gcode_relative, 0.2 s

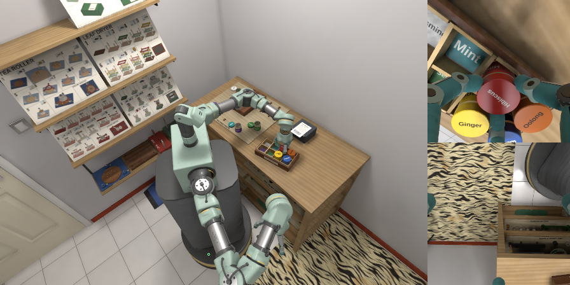R 298 -400 259, 0 0 -100, 0 100 0, 142, tips 0 -82 147, 71 41 147, -71 41 147. L 538 146 73, 1 -1 -100, 95 32 0, 41, tips 0 27 146, 24 -14 145, -26 -17 146. Base. Camera 134 -742 1306, -1 65 -76, 98 -16 -14

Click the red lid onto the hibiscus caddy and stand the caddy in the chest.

T2 G91 G1 X0.0 Y0.0 Z0.0 A0.0 B0.0 C0.0 S26.3
